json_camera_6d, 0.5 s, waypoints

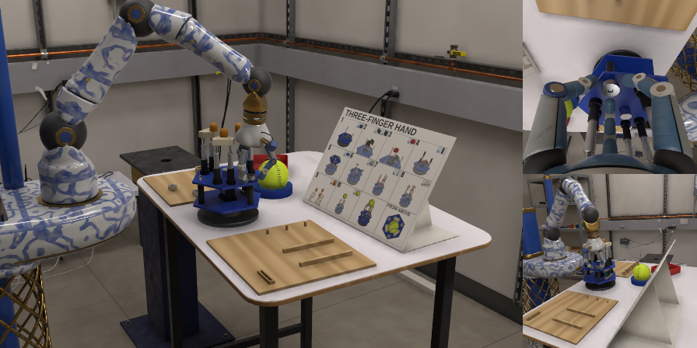R -29 1 1653, -7 91 42, -100 -5 -6, 42, tips 0 -29 147, 25 14 147, -25 15 147. Base. Camera 650, -1 -95 -31
{"arm": {"position": [-0.029, 0.001, 1.653], "rotation": [0.036, 0.422, -0.906, -0.997, -0.051, -0.064], "gripper": 0.042, "thumb": [0.000, -0.029, 0.147], "index": [0.025, 0.014, 0.147], "middle": [-0.025, 0.015, 0.147]}, "base": [0.000, 0.000, 0.000]}

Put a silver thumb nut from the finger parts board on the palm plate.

{"arm": {"position": [-0.011, -0.029, 1.612], "rotation": [0.041, 0.422, -0.906, -0.997, -0.049, -0.067], "gripper": 0.044, "thumb": [0.000, -0.030, 0.147], "index": [0.026, 0.015, 0.147], "middle": [-0.026, 0.015, 0.147]}, "base": [0.000, 0.000, 0.000]}
